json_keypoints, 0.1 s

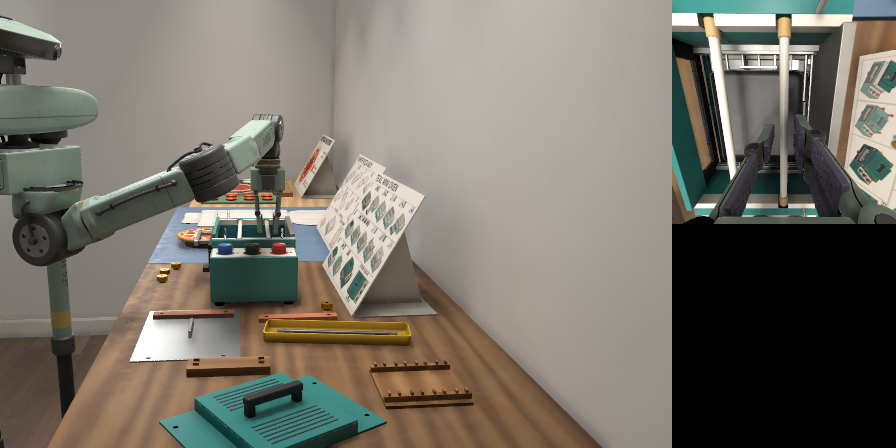R 510 427 140, 0 0 -100, 89 45 0, 24. Base. Camera 1199 -1028 473, -32 93 -20, 94 33 2
{"arm": {"points": [509.6, 427.2, 259.5, 490.1, 417.4, 139.5, 529.6, 437.5, 139.6]}, "base": [0.0, 0.0, 0.000]}

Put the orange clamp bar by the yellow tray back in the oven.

{"arm": {"points": [509.7, 427.2, 274.5, 490.1, 417.4, 154.5, 529.6, 437.5, 154.6]}, "base": [0.1, 0.0, 0.000]}
